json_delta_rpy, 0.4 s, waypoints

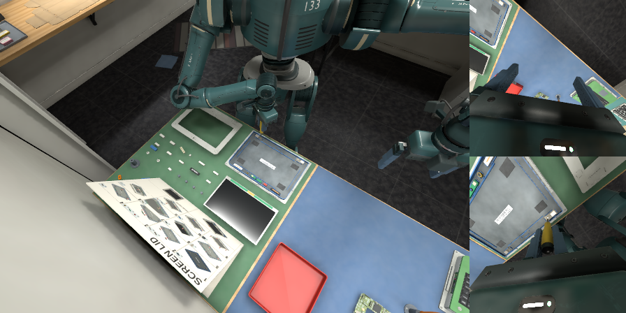R 239 -22 100, 0 0 -100, -78 -63 0, 19. L 436 368 292, 0 0 -100, 0 100 0, 110. Base. Camera 755 20 802, -45 -15 -88, -23 97 -4

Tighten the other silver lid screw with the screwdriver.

{"right": {"position": {"x": -0.3, "y": 0.3, "z": 4.1}, "rotation": {"roll": 0.1, "pitch": 0.0, "yaw": 24.3}, "grip": 0.00}, "left": {"position": {"x": 0.0, "y": -0.1, "z": 0.1}}}
